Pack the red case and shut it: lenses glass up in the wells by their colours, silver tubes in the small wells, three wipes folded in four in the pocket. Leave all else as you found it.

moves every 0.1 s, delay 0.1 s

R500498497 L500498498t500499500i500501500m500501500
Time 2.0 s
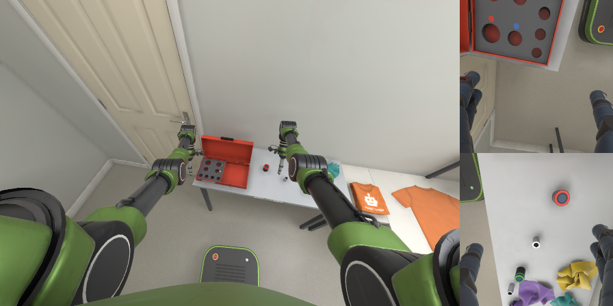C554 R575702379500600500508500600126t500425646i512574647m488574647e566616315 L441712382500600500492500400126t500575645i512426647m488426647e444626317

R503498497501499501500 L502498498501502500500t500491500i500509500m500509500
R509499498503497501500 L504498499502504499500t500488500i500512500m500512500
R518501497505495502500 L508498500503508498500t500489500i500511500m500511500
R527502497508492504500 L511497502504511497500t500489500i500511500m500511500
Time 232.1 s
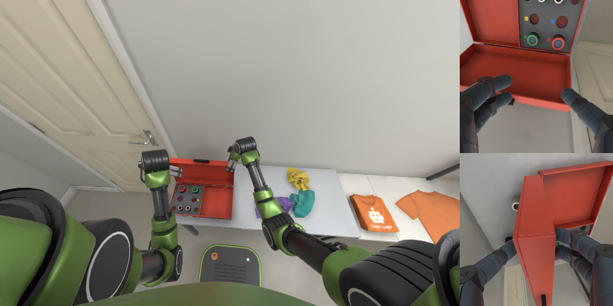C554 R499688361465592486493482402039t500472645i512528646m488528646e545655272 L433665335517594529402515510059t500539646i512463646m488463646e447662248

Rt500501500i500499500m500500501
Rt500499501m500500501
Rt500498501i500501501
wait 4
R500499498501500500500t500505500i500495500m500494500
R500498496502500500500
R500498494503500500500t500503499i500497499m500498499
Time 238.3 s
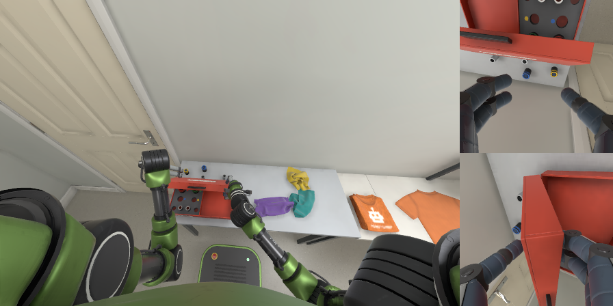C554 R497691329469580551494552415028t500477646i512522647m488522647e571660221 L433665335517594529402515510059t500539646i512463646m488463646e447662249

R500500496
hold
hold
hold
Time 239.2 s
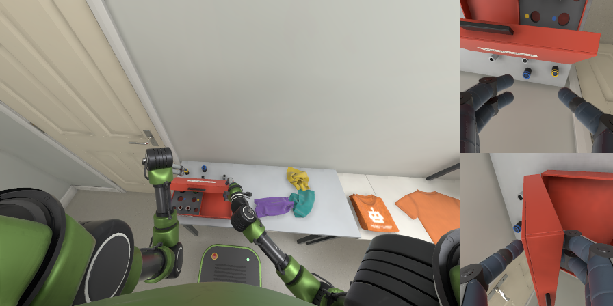C553 R498686336469579553495554416029t500477646i512522647m488522647e574654229 L435661345516595528401514509052t500534645i512465647m488466647e448657259

L521514535496500503500
L523515536495500503500
Rm500499499 L523516537495500504500
L522517537495500504500
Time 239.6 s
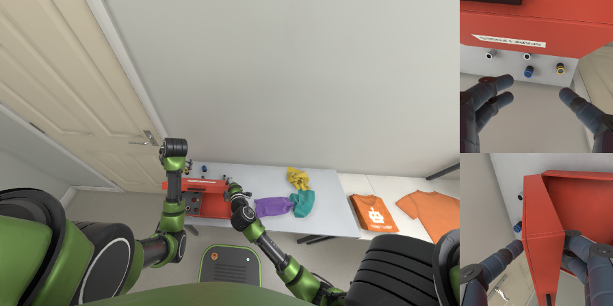C554 R497692328469579553494554416028t500477646i512522647m488522647e572660221 L443672352512597521401510509054t500536645i512465647m488465647e449660267

L521519536495500503500
L519523534495500503500
Rm500499500 L517527532494500503500
L515531529494500503500
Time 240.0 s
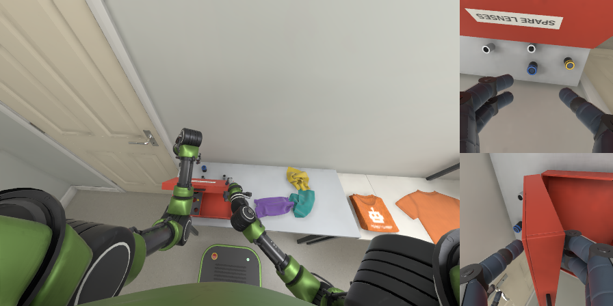C554 R497692328469579553494554416028t500477646i512522647m488522646e572660221 L449679364508599515401507509054t500536645i512465647m488465647e451657276

L512534527494500503500
L511536525494500503500
L510537524493500503500
L509539521494500503500
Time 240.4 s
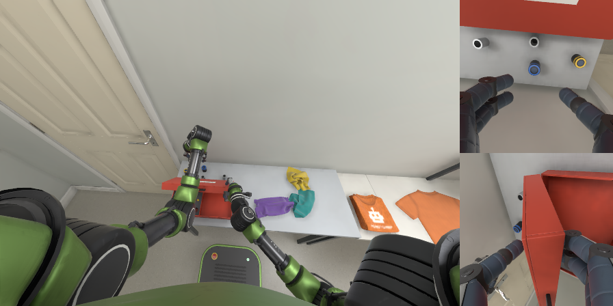C554 R497692328469579553494554416028t500477646i512522647m488522646e572660220 L454691374504600506400503508054t500536645i512465647m488465647e454653286

Rm500499500 L507541517495500502500
L505543510
L503543505
L501540501
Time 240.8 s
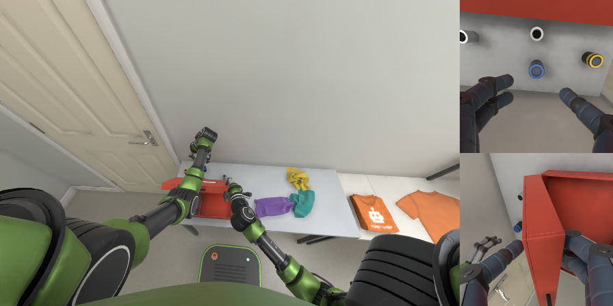C554 R497692328469579553494554416028t500477646i512522647m488522647e572660220 L457708381501600499400501508054t500536645i512465647m488465647e457647296

L501535499
L500527499
L500518499
L500509499
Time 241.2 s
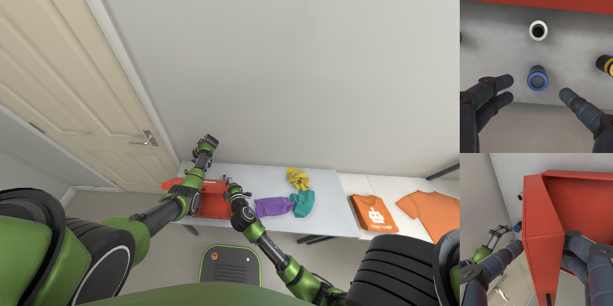C554 R497692328469579553494554416028t500477646i512522647m488522647e572660220 L457721381501600499400501508054t500536645i512465647m488465647e457646298

hold
L500500499
hold
hold
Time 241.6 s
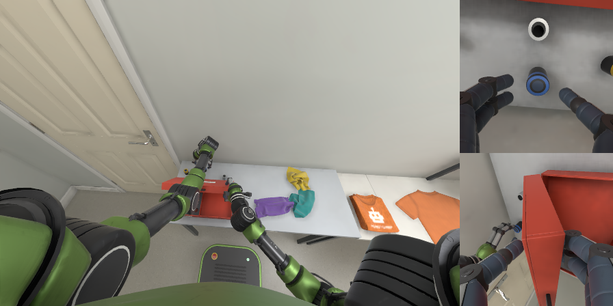C554 R497692328469579553494554416028t500477646i512522647m488522647e572660220 L457722381501600499400501508054t500536645i512465647m488465647e457646298

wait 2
L499507499
L498516499
L498522499
L498522499
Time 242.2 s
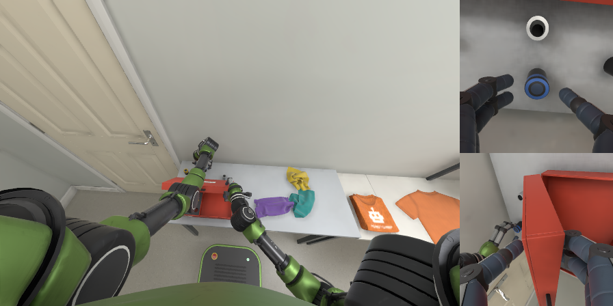C554 R497692328469579553494554416028t500477646i512522647m488522647e572660220 L457727382501600499400501508054t500536645i512465647m488465647e457645300

L499514499
L499506499
hold
hold
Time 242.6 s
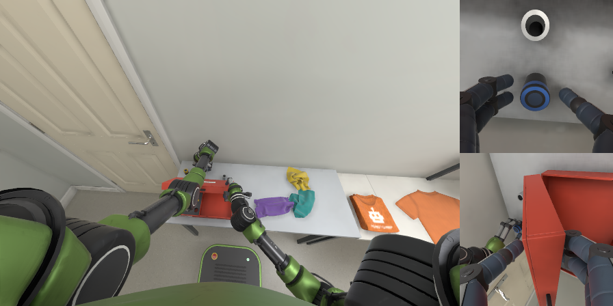C554 R497692328469579553494554416028t500477646i512522647m488522647e572660220 L456731381501600499400501508054t500536645i512465647m488465647e458644301

hold
Lt500496500i500504500m500504500
Lt500495500i500505500m500505500
Li500505500m500505500
Lt500495500i500505500m500505500
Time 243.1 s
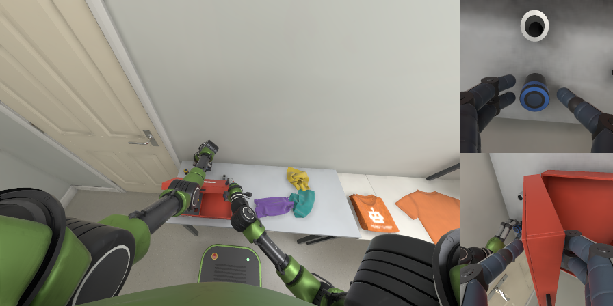C554 R497692328469579553494554416028t500477646i512522647m488522647e572660220 L456731382501600499400501508046t500532645i512469647m488469647e458644301

Lt500495500i500505500m500505500
Li500505500m500505500
Lt500496500i500505500m500505500
Lt500496500i500505500m500505500
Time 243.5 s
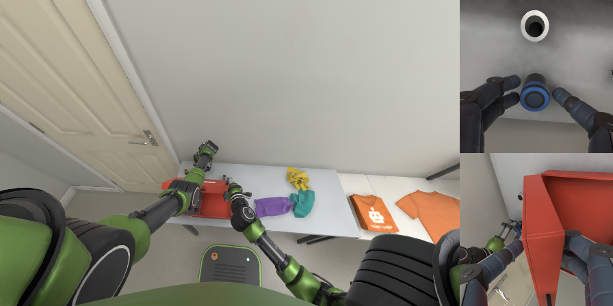C554 R497692328469579553494554416028t500477646i512522647m488522647e572660220 L456731382501600499400501508036t500527645i512474647m488474647e458644301

Lt500496500i500505500m500505500
Lt500496500i500505500m500505500
Lt500496500i500505500m500505500
Lt500501500i500505500m500500499
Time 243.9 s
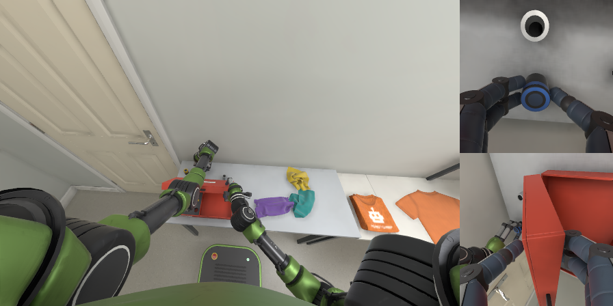C554 R497692328469579553494554416028t500477646i512522647m488522647e572660220 L456731382501600499400501508027t500523646i512480647m488479647e458644301

Lt500499500i500501500m500501500
Lt500492497i500505498m500507498
Lt500484495i500509497m500512497
hold
Lt500487496i500510497
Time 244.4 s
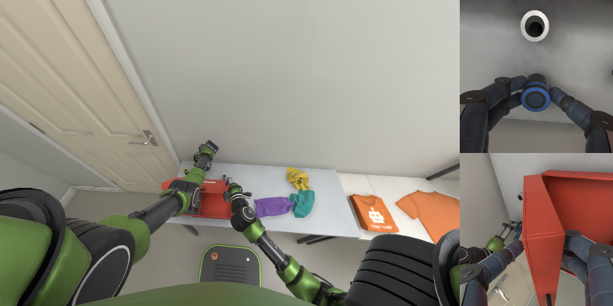C554 R497692328469579553494554416028t500477646i512522647m488522647e572660220 L456731382501600499400501508024t500522645i512481646m488479647e458644301

Li500510496m500512496
Lt500487495
Li500511496m500513496
Lt500486495
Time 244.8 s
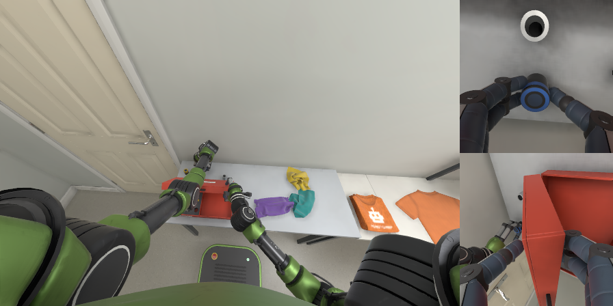C554 R497692328469579553494554416028t500477646i512522647m488522647e572660220 L456731382501600499400501508024t500521645i512481646m488479647e458644301

hold
hold
L500493499t500485495i500512496m500514495
L500487499500500501500
L500478499t500484494m500515495
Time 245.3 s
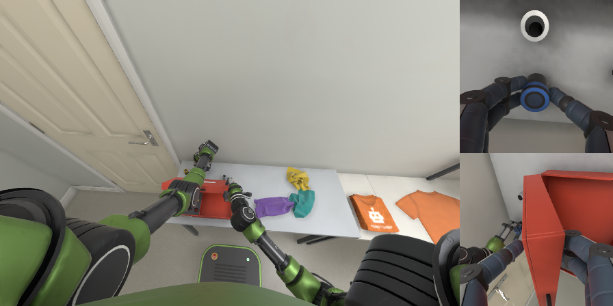C554 R497692328469579553494554416028t500477646i512522647m488522647e572660220 L456731382501600499400501508024t500521645i512481646m488479647e458644301

L500471499i500513495
L500465499
Rm500498500 L500462499t500483493i500514495m500516494
L500460499
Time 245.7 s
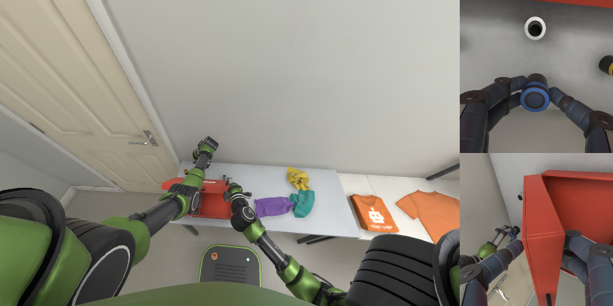C554 R497692328469579553494554416028t500477646i512522647m488522647e572660220 L456720381500600500400500508024t500521644i512482646m488479647e457647297

L499459499
L499460498t500483494
Rm500499500 L498459497
L497459495502500499500
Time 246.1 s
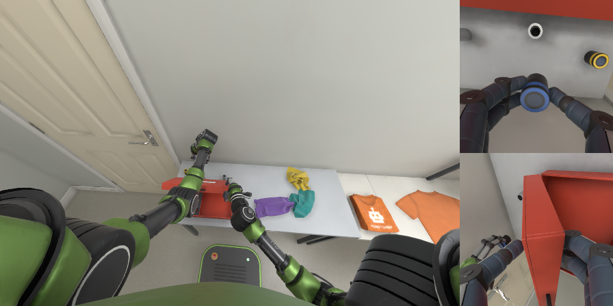C554 R497692328469579553494554416028t500477646i512522647m488522647e572660220 L456707382500600500400500508023t500521644i512482646m488479646e457648295

L496460493504500498500
L494461491506500497500
L493461489508500496500
R500499499 L492461487509500496500
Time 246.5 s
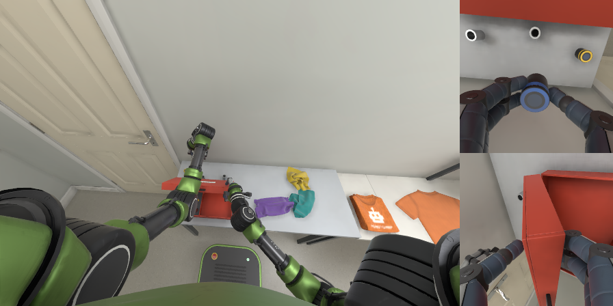C554 R497692328469579553494554416028t500477646i512522647m488522647e572660220 L454691379503600505400503508023t500521644i512482646m488479646e455651290

R500498501499500500500m500499499 L492462486509500496500
R500497504497501500500 L491463485509500496500
R501496507495501500500 L490464484510500496500
R501495510493501500500 L488467481510500495500
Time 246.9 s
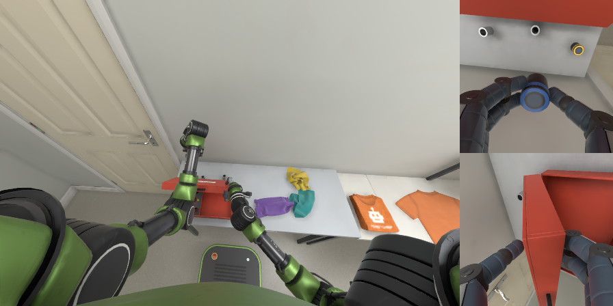C554 R497691329469579552494553416028t500477646i512522647m488522647e571660221 L452679376508598516401506509023t500521644i512482646m488479646e453653286

R501493511491500501500 L487470477510500495500
R501493514490500501500 L485476472
R501492516489499501500 L482482469
R501493518488500501500 L481489467501500500500
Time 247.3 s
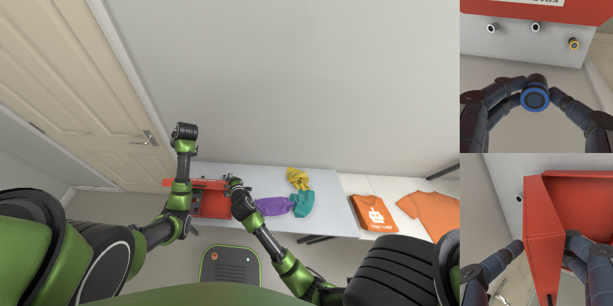C554 R497689333469585543493543410028t500477646i512522647m488522646e564661226 L447667367513595527401511510023t500521644i512482646m488479646e449658276

R502493519487500501500 L481494465
R502494520487500501500 L481497464
R502494521487500501500 L481499464
R502495521487500500500 L481499464
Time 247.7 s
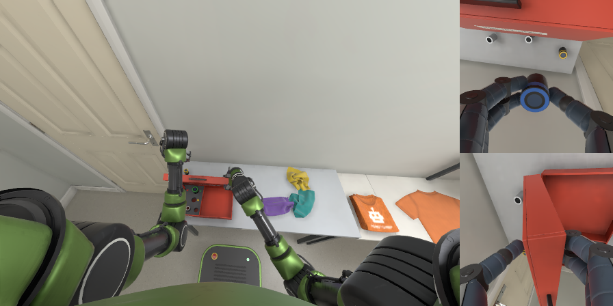C554 R498688340467590529493528404028t500477646i512522647m488522646e557662237 L440665355513595528401511510023t500521644i512482646m488479646e447660265

R502496521487500500500 L481500464
R502497520487500501500 L481503465
R502498519488500501500m500499500 L482508466499500500500
R502499517489500501500 L483516470496500502500
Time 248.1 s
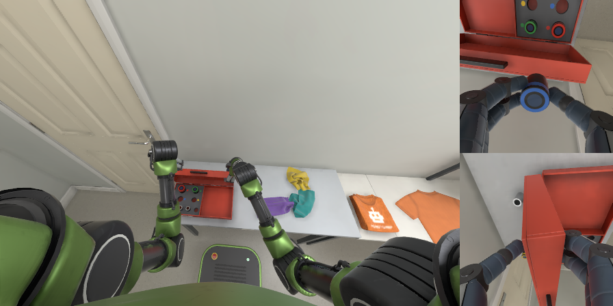C554 R498687348466593513493512401028t500477646i512522647m488522646e551661250 L433666342513595528401511510023t500521644i512482646m488479646e447662254

R501500515490500500500 L485523474493500503500
R502500512492500500500m500500501 L489529481491500504500
R502500510493500500500m500501500 L492534486489500505500
R501500506 L494537491489500506500
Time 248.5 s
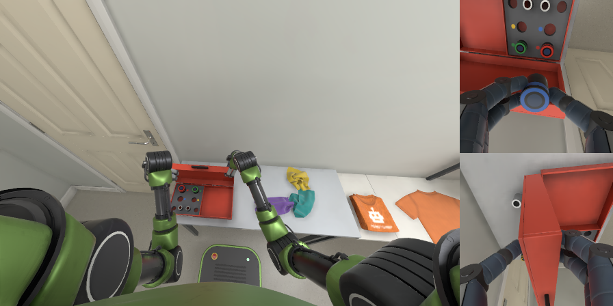C554 R499687353466594502493500400028t500476646i512522647m488521647e548659259 L427675334510597520401509509023t500521644i512482646m488479646e447662247

R501500503497500500500 L495538492489500505500
L496537494490500505500
L497537494490500505500
R500499499 L498538495492500504500
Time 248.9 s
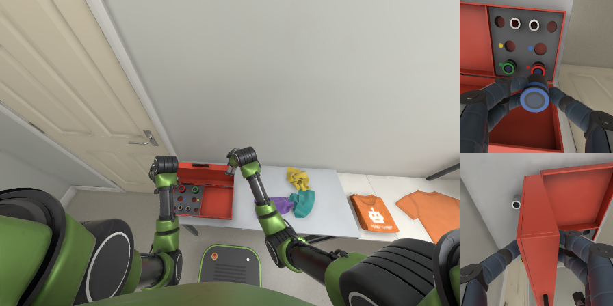C554 R499687354466594499493496400029t500476646i512522647m488522646e547659260 L425689331504600506400503508023t500521644i512482646m488479646e447662245

Rt500501500 L498539496495500503500
L499539496497500501500
L499539497
L500539497
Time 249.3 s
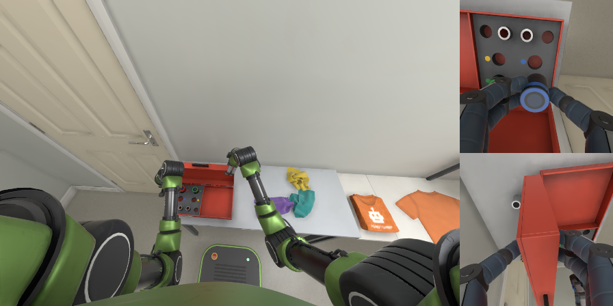C554 R499687355466594499493496400028t500477646i512522647m488522646e547659261 L424704330501600499400501508023t500521644i512482646m488479646e447662244

L500538498
L501534499
L501529499
L501522499
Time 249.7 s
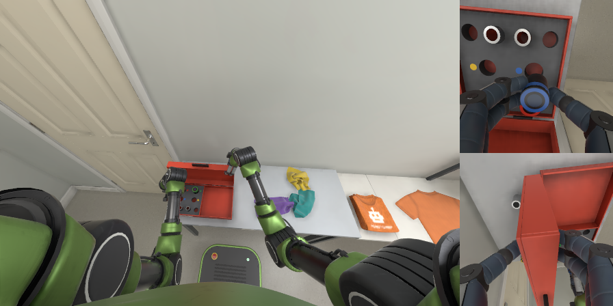C554 R499687355466594499493496400028t500477646i512522647m488522646e547659261 L424717330501600499400501508023t500521644i512482646m488479646e447662242

L500515499
L500508499
hold
hold
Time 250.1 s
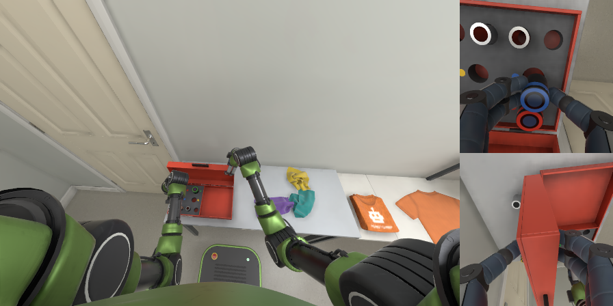C554 R499687355466594499493496400028t500477646i512522647m488522646e547659261 L424723330501600499400501508023t500521644i512482646m488479646e447662242

hold
L503500497
L505502496
L505502496
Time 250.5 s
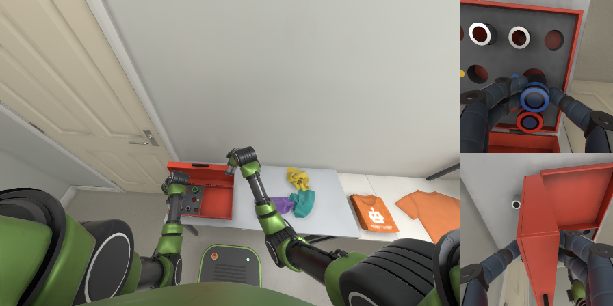C554 R499687355466594499493496400028t500477646i512522647m488522646e547659261 L425723329501600499400501508023t500521644i512482646m488479646e447662242

hold
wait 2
Rt500501499
L500500499
L500501499
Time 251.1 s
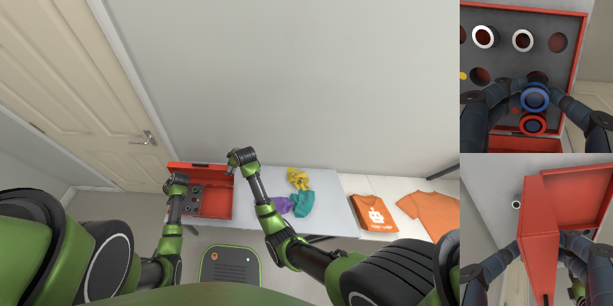C554 R499687355466594499493496400028t500477645i512522647m488522646e547659261 L426724329501600499400501508023t500521644i512482646m488479646e447662241

Rt500501500 L500502499
L501503499
L501504499
L501505499
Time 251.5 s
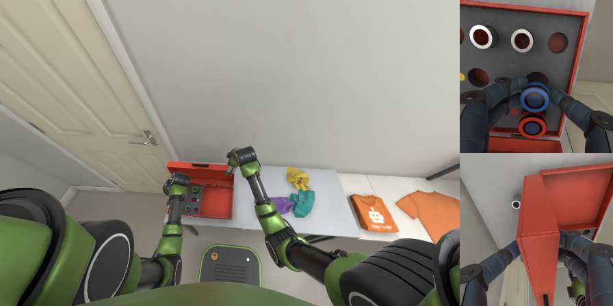C554 R499687355466594499493496400028t500477645i512522647m488522646e547659261 L426725329501600499400501508023t500521644i512482646m488479646e447662242

L500506499
L500506499
L500505499
L501505499
